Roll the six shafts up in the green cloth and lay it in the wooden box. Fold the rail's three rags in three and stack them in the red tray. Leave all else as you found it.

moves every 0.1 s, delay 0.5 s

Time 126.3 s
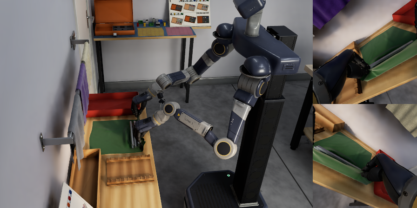C533 R473745607484598489402483489000t514543625i520551626m505550627r487547622l473549609e553718677 L479745558482598507598518511000t514457624i525453625m503451626r487453622l472451609e573720510

R489502499501500496500 L489502499501500495500
R490503499500500496500 L490503499501500496500
R490504500500500496500 L491504499500500496500
R491505499501500496500 L491505499500500496500
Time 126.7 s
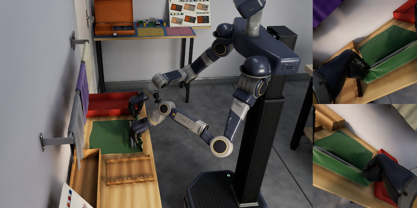C533 R468746606491599490401490489000t514543625i520551626m505551627r487547622l473549609e546715676 L474746558488599508599511511000t514457624i525453625m503451626r487453622l472451609e566716510

R492505499500500496500 L491504499500500496500
R493504499500500497500 L493504499501500497500
R495503500500500498500 L495503499501500498500
R497501500 L497502499500500499500
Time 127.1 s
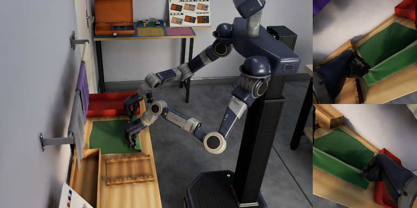C533 R463748606498600491401497489000t514543625i520551626m505551627r487547622l473549609e540711673 L469748557496600508599503511000t514457624i524453625m503451626r487453622l472451609e560712510

R499500500500500499500
hold
hold
hold
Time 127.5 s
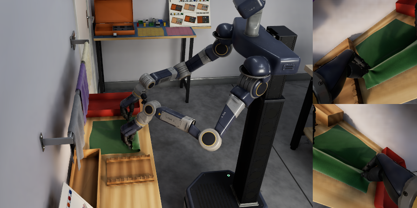C533 R460750605503600492401502488000t514543625i520551626m505551627r487547622l473549609e537709671 L465750557501600509599498511000t513457624i525453625m503451626r487453622l472451609e556710512

hold
hold
hold
hold
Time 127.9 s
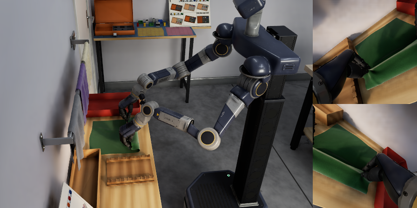C533 R459751605505600492401504488000t514543625i520551626m505551627r487547622l473549609e536708671 L464751557502600509599497511000t513457624i525453625m503451626r487453622l472451609e556710512

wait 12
Lm502508495
hold
hold
Lt504474488
hold
hold
hold
hold
